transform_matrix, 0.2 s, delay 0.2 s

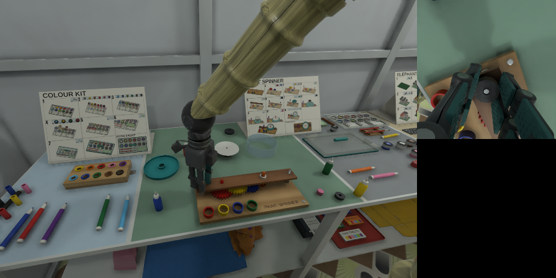R 550 -85 874, 0 0 -100, 75 -66 0, 26. Base. Camera 138 -20 1304, 82 -18 -54, -21 -98 0
matrix: 0.661 0.750 0.000 0.550 0.750 -0.661 -0.002 -0.085 -0.002 0.001 -1.000 0.874; gripper: 0.026
base: 0.000 0.000 0.000

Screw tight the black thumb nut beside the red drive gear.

matrix: 0.670 0.743 0.002 0.550 0.743 -0.670 0.007 -0.082 0.006 -0.003 -1.000 0.875; gripper: 0.039
base: 0.000 0.000 0.001
